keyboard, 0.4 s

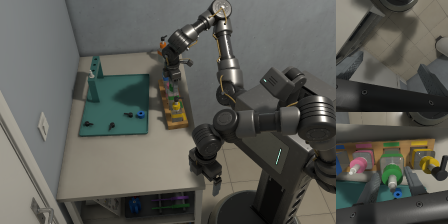R -15 1127 1305, 0 100 0, 34 0 -94, 49. L 85 998 670, 0 100 0, 58 0 -82, 110. Base. Camera 1289, -3 71 71, 100 4 0

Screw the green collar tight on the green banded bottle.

R> r1 s1 q50
